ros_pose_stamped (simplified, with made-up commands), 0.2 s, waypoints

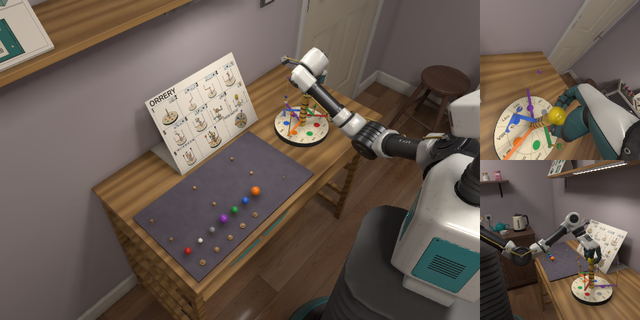R 512 -557 995, 1 1 -100, 18 -98 0, 34, tips 14 21 125, 24 70 125, 6 70 125, -10 42 57, -22 41 52. Base. Camera 184 590 1902, 32 -59 -75, -88 -48 0
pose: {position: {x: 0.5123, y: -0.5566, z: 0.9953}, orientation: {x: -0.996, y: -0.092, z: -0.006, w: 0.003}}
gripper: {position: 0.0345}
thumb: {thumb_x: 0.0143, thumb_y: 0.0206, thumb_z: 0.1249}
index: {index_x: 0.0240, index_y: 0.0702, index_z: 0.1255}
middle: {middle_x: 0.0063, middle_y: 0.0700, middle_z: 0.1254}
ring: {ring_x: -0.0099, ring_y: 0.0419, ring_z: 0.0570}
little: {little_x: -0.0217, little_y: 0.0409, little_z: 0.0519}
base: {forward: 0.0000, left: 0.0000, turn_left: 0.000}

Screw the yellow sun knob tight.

pose: {position: {x: 0.5113, y: -0.5546, z: 0.9956}, orientation: {x: -0.962, y: 0.274, z: 0.002, w: 0.001}}
gripper: {position: 0.0183}
thumb: {thumb_x: 0.0161, thumb_y: 0.0255, thumb_z: 0.1238}
index: {index_x: 0.0239, index_y: 0.0681, index_z: 0.1244}
middle: {middle_x: 0.0063, middle_y: 0.0671, middle_z: 0.1245}
ring: {ring_x: -0.0099, ring_y: 0.0419, ring_z: 0.0590}
little: {little_x: -0.0209, little_y: 0.0409, little_z: 0.0535}
base: {forward: -0.0004, left: -0.0006, turn_left: 0.000}
